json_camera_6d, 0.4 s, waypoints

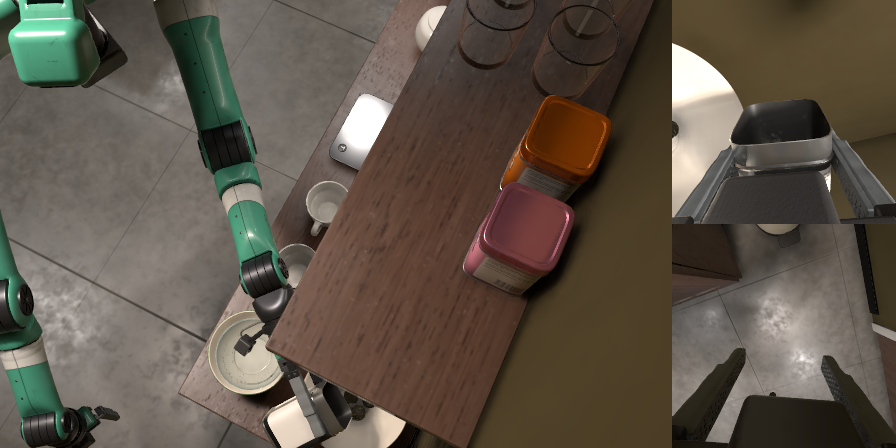R -484 416 1352, 0 32 95, -78 60 -21, 80. L -19 306 1061, 39 92 2, -22 11 -97, 73. Base. Camera 2076, 0 -32 -95
{"right": {"position": [-0.484, 0.416, 1.352], "rotation": [0.630, 0.735, -0.251, -0.777, 0.595, -0.205], "gripper": 0.080}, "left": {"position": [-0.019, 0.306, 1.061], "rotation": [0.896, -0.373, -0.242, -0.217, 0.108, -0.970], "gripper": 0.073}, "base": [0.000, 0.000, 0.000]}

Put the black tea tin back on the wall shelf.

{"right": {"position": [-0.484, 0.416, 1.352], "rotation": [0.630, 0.735, -0.251, -0.777, 0.595, -0.205], "gripper": 0.080}, "left": {"position": [-0.090, 0.278, 0.983], "rotation": [0.447, -0.277, -0.850, -0.798, 0.307, -0.519], "gripper": 0.068}, "base": [0.000, 0.000, 0.000]}
